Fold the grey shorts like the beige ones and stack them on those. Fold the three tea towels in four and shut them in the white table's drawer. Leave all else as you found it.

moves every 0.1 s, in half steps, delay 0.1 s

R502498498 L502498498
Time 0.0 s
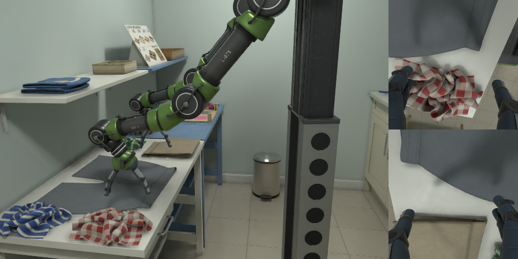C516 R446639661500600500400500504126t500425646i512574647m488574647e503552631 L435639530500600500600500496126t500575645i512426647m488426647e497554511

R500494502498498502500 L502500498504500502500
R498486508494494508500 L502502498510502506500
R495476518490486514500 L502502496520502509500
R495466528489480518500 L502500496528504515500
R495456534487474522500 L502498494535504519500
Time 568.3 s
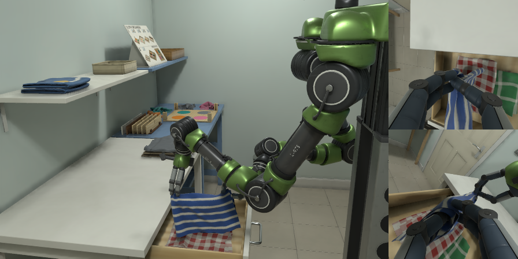C516 R524640523412532466453434559000t500495646i512505647m488505647e650618568 L480640527477592469518535592000t500505644i512497646m488495645e551617479

L502500500500500502500
hold
hold
hold
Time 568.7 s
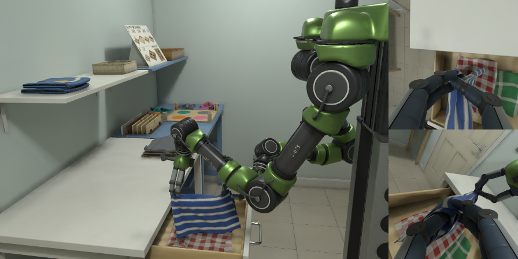C516 R525641523412533466453435559000t500495646i512505647m488505647e650618569 L480640527476592469518536592000t500505644i512497646m488495645e552618479

hold
hold
hold
hold
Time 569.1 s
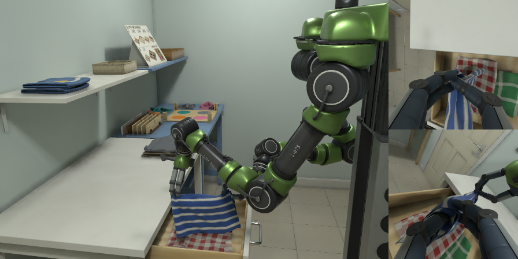C516 R525640523412533466453435559000t500495646i512505647m488505647e650618569 L480640527476592469518536592000t500505644i512497646m488495645e552618479

hold
hold
hold
R498500498 L498500492498500500500
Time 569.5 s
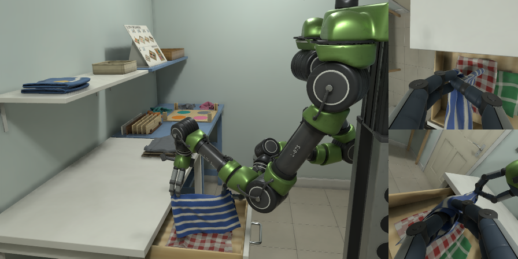C516 R525640523412533466453435559000t500495646i512505647m488505647e650618569 L480640527476592469518536592000t500505644i512497646m488495645e552618479

R496500498 L496502484
R492500498 L489504474
R490502496500500498500 L487508468498500500500
R490508498498502496500 L489514468
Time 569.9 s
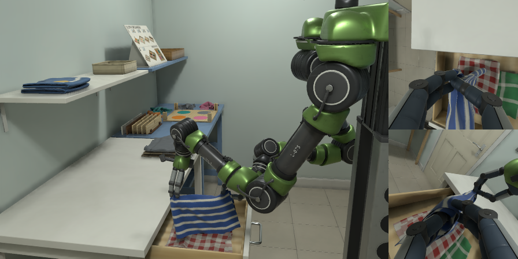C516 R524641523412533466453435559000t500495646i512505647m488505647e648618568 L478641524476592468518536591000t500505644i512497646m488495645e551618478

R492514500496502496500 L493522474496500500500
R498518506496506494500 L498524490
R502520510494508492500 L502522508496500502500
R506522516494514488500 L507514524496500504500
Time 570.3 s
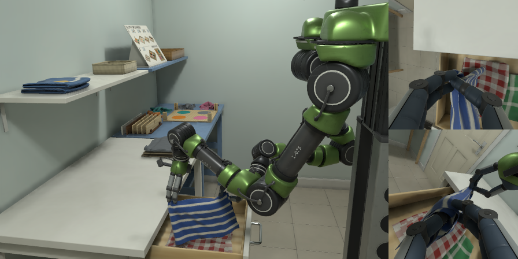C516 R522643523412535467452437561000t500495646i512505647m488505647e648619567 L477644521476591466518538591000t500505644i512497646m488495645e552619476

R509524520494516486500 L509510534
R511524520494518484500 L509506538496502504500
R511522522492520484500 L509506536
R509522522490520484500 L509508534498502504500
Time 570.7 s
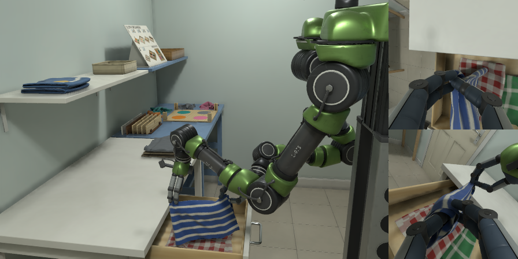C516 R523647527413541474453444568000t500495646i512505647m488505647e649618567 L478646526474590464517541590000t500505644i512497646m488495645e552618479

R507522522490522484500 L507508530
R505524522490522484500 L507510528500502504500
R507524522492522484500 L507510528500502504500
R507524522492522484500 L507510528500502504500
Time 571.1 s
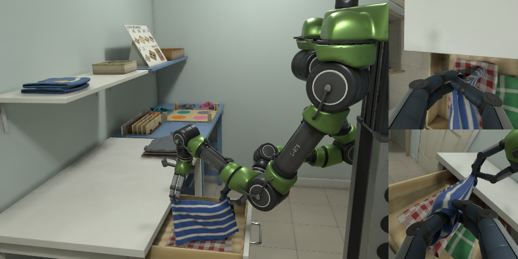C516 R524652531414547482458452577000t500495646i512505647m488505647e650618566 L479648532472589464517542589000t500505644i512497646m488495645e553617482

R507522522490522484500 L507510528498502504500
R507522522490522484500 L507510528498502504500
R507522522490524486500 L509514528498502504500
R507522520492524486500 L509518530498502504500
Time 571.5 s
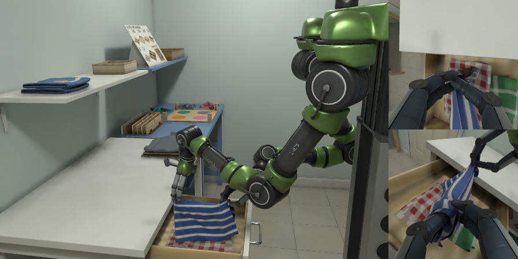C516 R525656535417554490464461585000t500495646i512505647m488505647e651617565 L480650537470588463518543589000t500505644i512497646m488495645e553617484

R507522520492524486500 L509520530498502504500
R507522520490524486500 L507520530498500504500
R507522520490524486500 L507520530498500506500
R507522518490522488500 L507520530498502506500
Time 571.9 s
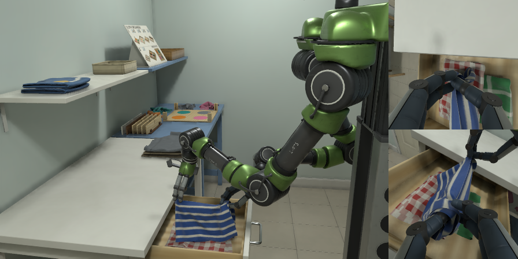C516 R525660539420560498474468591000t500495646i512505647m488505646e651617565 L481654542468587462517545588000t500505644i512497646m488495645e554616486

R507522518492520490500 L507522530
R508520516492520490500 L507524530498502504500
R508520516492518490500 L507528528
R506520514492518492500 L507528528500502504500
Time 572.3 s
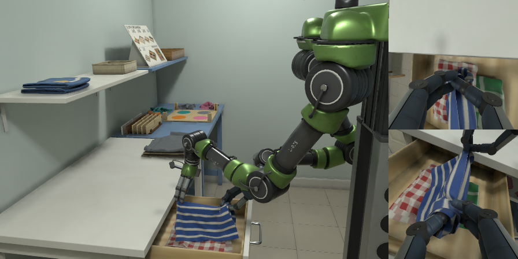C516 R526664542424565504483474595000t500495646i512505647m488505646e651617564 L482658547466585461517546587000t500505644i512497646m488495645e554615489

R506520514492516492500 L507528528500502504500
R506520514494516492500 L507528528500502504500
R506518514494516492500 L507528528500502504500
R506520514492518492500 L509530528
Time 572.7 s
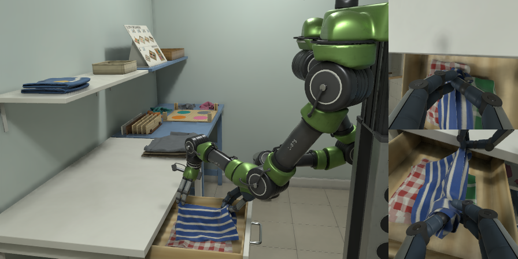C516 R527668545428569508492479598000t500495646i512505647m488505646e651617563 L483663552464585461517547587000t500505644i512497646m488495645e554613492

R506522514492518492500 L507530528500502502500
R504522514492518492500 L507530526498502502500
R504522514492518492500 L507530526
R504522514492518492500 L507532526
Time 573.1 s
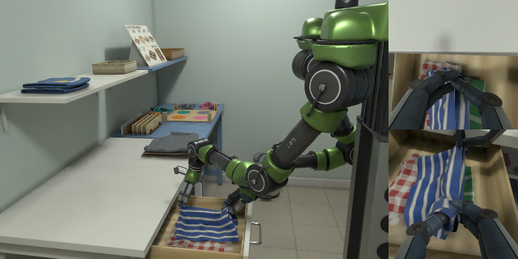C516 R528672548432573512501484599000t500495646i512505647m488505646e651617562 L484668557462584461517548586000t500505644i512497646m488495645e554611495

R504522512492518492500 L507530526500500504500
R504520512494518492500 L505530526500502504500
R504518512494518492500 L507530524500502504500
R504516512494516494500 L505526522
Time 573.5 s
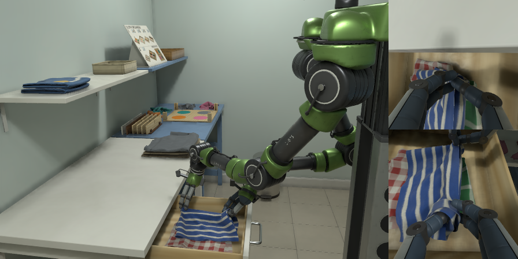C516 R528676551437576516511489599000t500495646i512505647m488505646e650618561 L485674562461583460517549586000t500505644i512497646m488495645e553609499

R504512508496514494500 L504520516502502504500
L502512508
R502500500
hold
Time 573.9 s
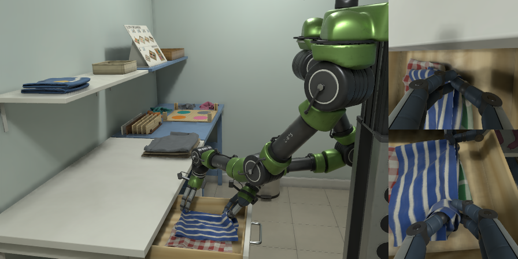C516 R529678552441579518518491598000t500495646i512505647m488505646e650618561 L486677565459582461517549586000t500505644i512497646m488495645e553607501

R502498498500500500500 L500498498500500500500
hold
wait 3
R502490496502494502500 L498488494
R502482492504488504500 L498476490502500498500
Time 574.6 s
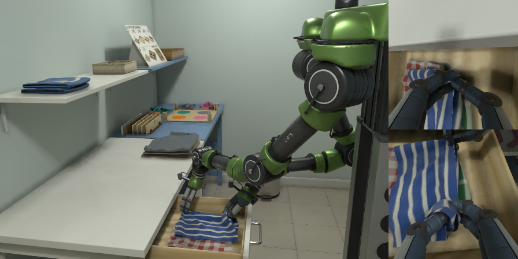C516 R529678552441579518518491598000t500495646i512505647m488505646e650618561 L486678565459582461517549586000t500505644i512497646m488495645e553607501

R502470488506482508500 L495462482502498498500
R502460484510476510500 L495450476502498496500
R501456482512472512500 L493444472502498496500
R499454480512470512500 L493440470502498496500
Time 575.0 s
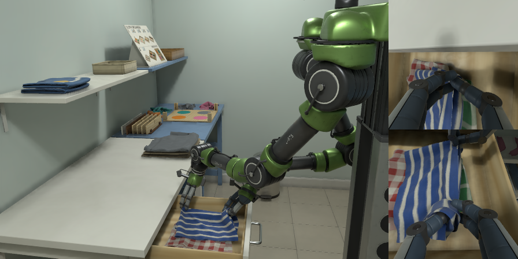C516 R528673551436575515508487599000t500495646i512505647m488505646e652617561 L485672562461584461517548586000t500505644i512497646m488495645e554610498

R499456478512470512500 L493444468502496496500
R499456476512470514500 L493450464502496494500
R499458474512472514500 L491454460502496494500
R497458472512472514500 L493456460502498494500
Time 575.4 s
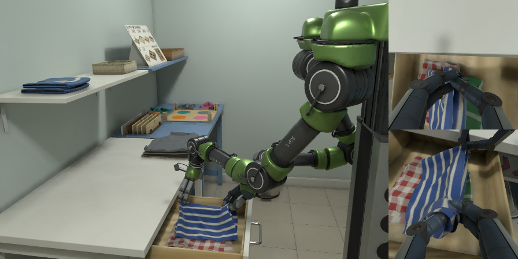C516 R528665547428569508492480598000t500495645i512505647m488505647e653616561 L484663557464585462517546587000t500505644i512497646m488495645e553612494

R497458472512472514500 L493456458502498494500
R497458472514470514500 L493458458502498494500
R497460472514472514500 L493456458502496494500
R497460472512472516500 L493458460
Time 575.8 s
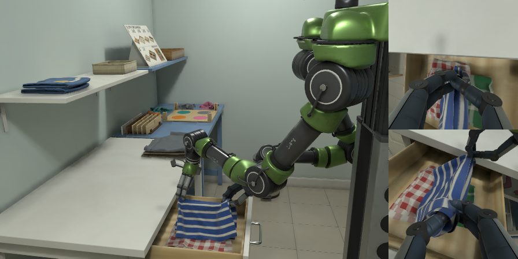C516 R527659542422563501478472593000t500495645i512505647m488505647e653616562 L483656551468587463517544588000t500505644i512497646m488495645e553613491

R497464470512472516500 L493462458502498496500
R497466468513472518500 L493468458502498496500
R495468468513472518500 L493472456502498496500
R495470468513472518500 L493472456502498496500
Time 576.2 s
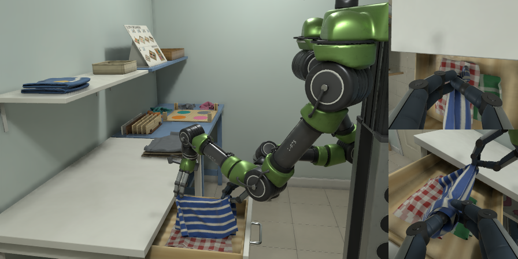C516 R526652537417556492467462586000t500495645i512504647m488505647e652617564 L481650544470588463517543589000t500505644i512497646m488495645e552614487

R495472468513472518500 L493474456
R495472468511474518500 L493474456504498498500
R495472468511474518500 L493474456504498498500
R495470468511474518500 L493474456
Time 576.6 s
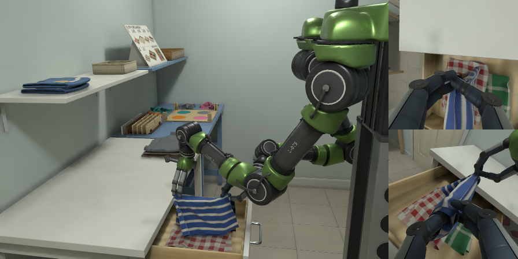C516 R525648532414548482458453577000t500495645i512504647m488506647e651617565 L480646537472589465517541590000t500505644i512497646m488495645e552616484

R495474466513474518500 L493478454502500496500
R493476464513476518500 L493482450502500496500
R493482460510480516500 L490490444
R491484456508482516500 L490496440502498498500
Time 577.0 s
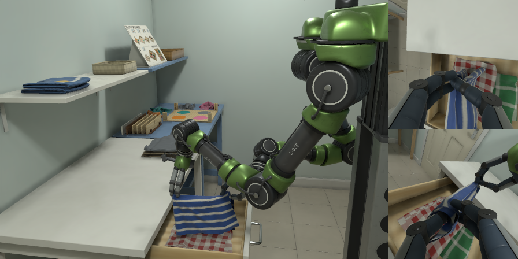C516 R524643526413540473453443567000t500495645i512504647m488506647e649618567 L478642530474591466518539590000t500505644i512497646m488495645e551617480

R491486454508484514500 L490500438502498498500
R491488454508486514500 L490500440
R493490460508488512500 L492500448500500498500
R495492468506490510500 L495500458
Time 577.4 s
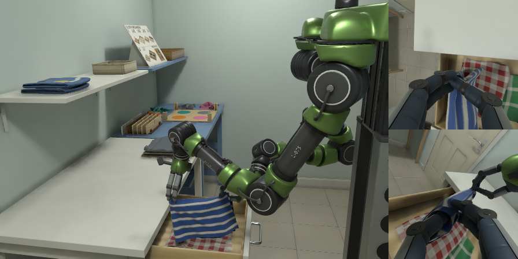C516 R522641519412535467452436560000t500495645i512504647m488506647e644620571 L477642520475591467517537591000t500504644i512497646m488495645e552619475

R497494480 L497498474
hold
hold
hold
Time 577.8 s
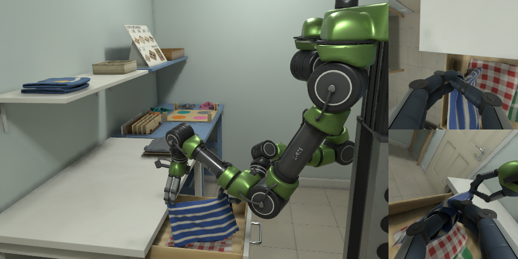C516 R521640516412532464452433557000t500495645i512504647m488506647e643620572 L476642515476591467518538591000t500504644i512497646m488495645e552619474

hold
hold
hold
hold
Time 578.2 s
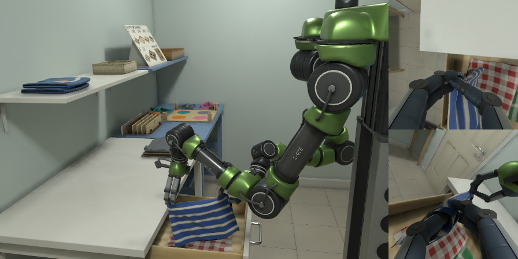C516 R521640516412532464452433557000t500495645i512504647m488506647e643620572 L476642515476591467518538591000t500504644i512497646m488495645e552619474

hold
hold
hold
hold
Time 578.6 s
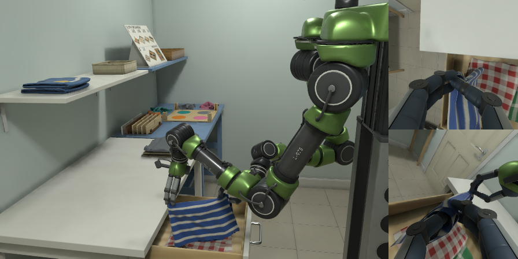C516 R521640516412532464452433557000t500495645i512504647m488506647e643620572 L476642515476591467518538591000t500504644i512497646m488495645e552619474

hold
hold
hold
hold
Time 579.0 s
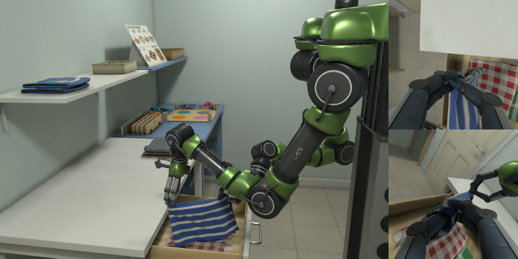C516 R521640516412532464452433557000t500495645i512504647m488506647e643620572 L476642515476591467518538591000t500504644i512497646m488495645e552619474

hold
hold
hold
hold
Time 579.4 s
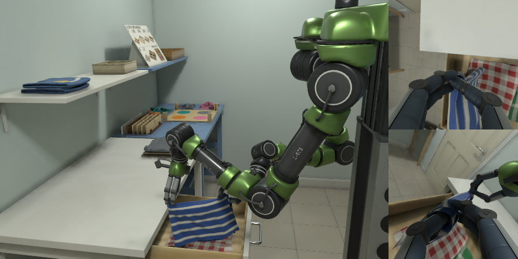C516 R521640516412532464452433557000t500495645i512504647m488506647e643620572 L476642515476591467518538591000t500504644i512497646m488495645e552619474

R502504500 L500506500
R502510500500500498500 L502512500
R502518502498502496500 L502522500
R502524502 L502528500502498500500
